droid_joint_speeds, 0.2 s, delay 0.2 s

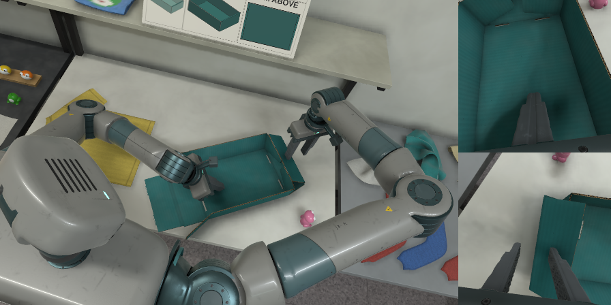R joints 113 54 -121 99 -79 76 3, 607 -385 864, 1 0 -100, -60 80 -1, 49. L joints 62 6 -85 124 -144 87 56, 444 -181 780, 35 -47 -81, -80 -60 0, 0. Torso joints 590. Base. Camera -39 -209 1745, 54 3 -84, 28 -95 14

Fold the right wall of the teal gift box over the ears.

[0.00, -0.01, 0.01, 0.14, -0.03, -0.02, 0.15, 0.61, 0.00, 0.00, 0.00, 0.00, 0.00, 0.00, 0.00, 1.00, 0.000, 0.000, 0.000, 0.00]
